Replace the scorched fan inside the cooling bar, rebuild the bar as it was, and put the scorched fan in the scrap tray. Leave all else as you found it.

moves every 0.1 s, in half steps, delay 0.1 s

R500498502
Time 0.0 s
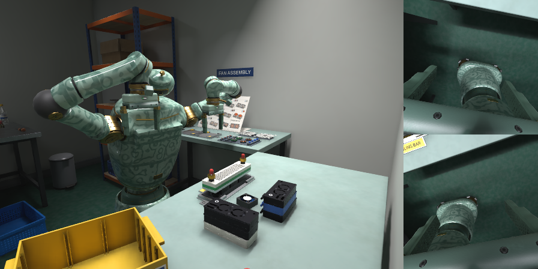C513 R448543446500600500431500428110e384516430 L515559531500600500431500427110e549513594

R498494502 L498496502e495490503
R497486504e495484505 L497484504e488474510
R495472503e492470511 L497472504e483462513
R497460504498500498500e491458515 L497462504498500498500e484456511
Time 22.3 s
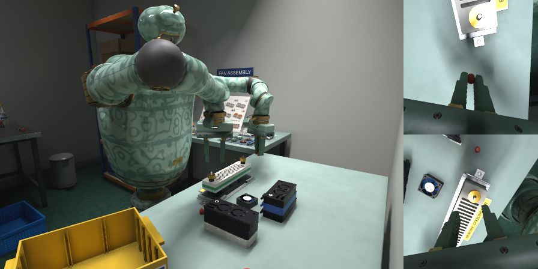C513 R509564428500600501401500515037e480493364 L560579477500600500456500590011e566507548

R498500500500556500500 L500576500
R498500498500554500500 L500564498498500500500
R498500498500556500500 L498546500
R498502500500556500500 L498530500
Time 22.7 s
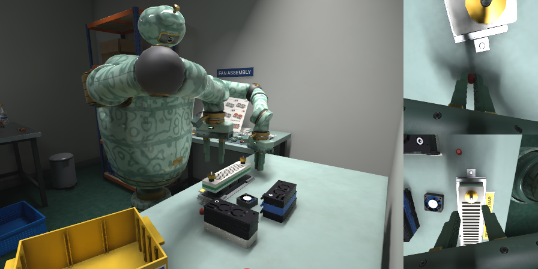C513 R509564427500600500416500554037e480496363 L560593477500600500457500590011e566515546

R496502499500556500500 L500516500
R498502500500554500500 L500504500500500500516
R498502500500554500500
R498500498500556500500 L500496500
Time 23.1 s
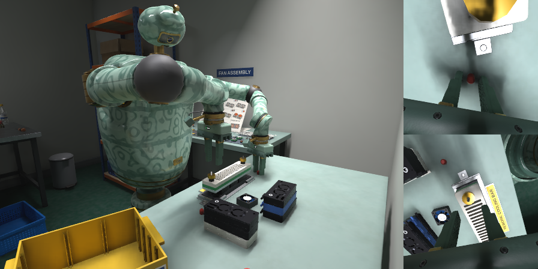C513 R508564427500600500445500583037e479500362 L560595477500600500457500590027e566516546

R498500498500556500500 L498480502e502482500
R496502499500554500500 L498458502
R496500499500554500500 L498438502
R498500500500556500500 L498426502
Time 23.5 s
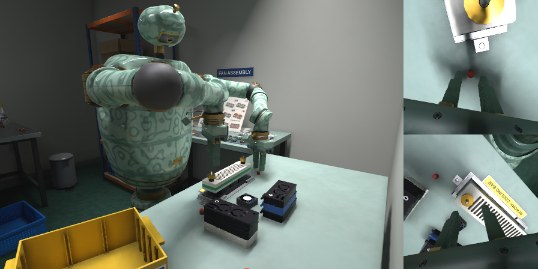C513 R508565427500600500478500598037e479502362 L560589477500600500457500590027e566513546

R498500498500556500500 L500420502
R498502500500556500500 L500422500502502500509
R498502500500554502500 L496434499502512500500
R498502500500554500500 L493450496500522500500
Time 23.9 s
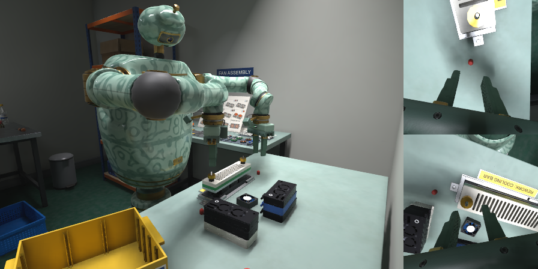C513 R508565426500600500525500597037e478507361 L560571477500600500461500592036e566503549

R498500500500556500500 L489470494500538500500
R498500500500556500500 L487484491500552498500
R498500498500556500500 L482494490500566498500
R498500498500554500500 L480498488500578498500
